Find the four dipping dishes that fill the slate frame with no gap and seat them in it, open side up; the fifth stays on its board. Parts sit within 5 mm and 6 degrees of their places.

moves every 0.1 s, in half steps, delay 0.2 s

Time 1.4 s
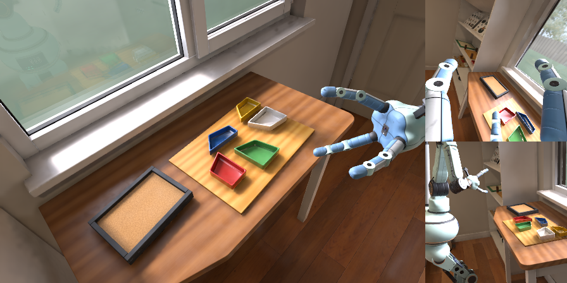C547 R549587328401508490490510599142t500418647i571541647m429541647e578514292

hold
B501499500
B502496500
B504492500
B506487500
B507483500
B509479500
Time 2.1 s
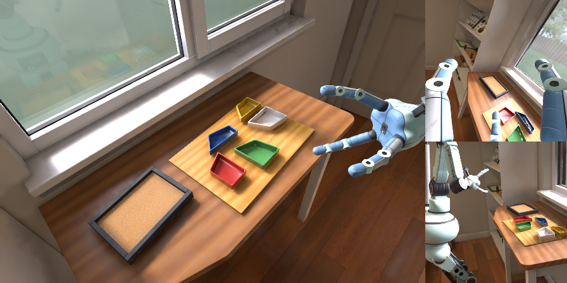C547 R549587331401508490490510599142t500418647i571541647m429541647e578514296

B511476500
B513473501
B514470501
B515468500
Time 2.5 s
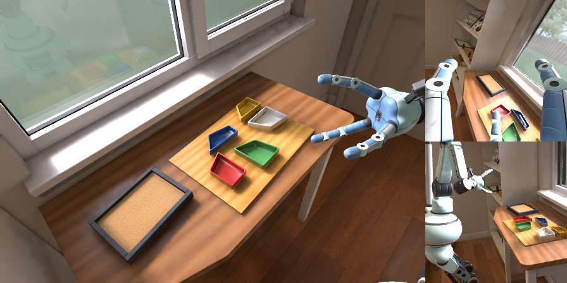C547 R550587341401508490490510599142t500418647i571541647m429541647e580514307

B515466500
B516464500
B517464500
B518463500
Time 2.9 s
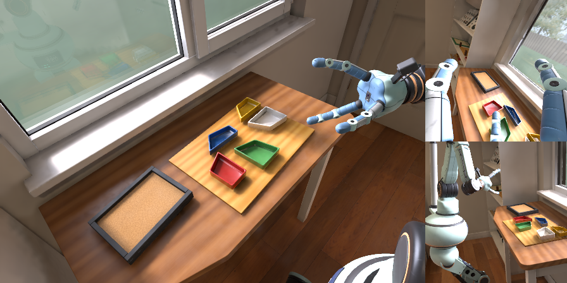C547 R552587357401508489490510599142t500418647i571541647m429541647e582514323

B517463501
B517462501
B517463500
B516464500
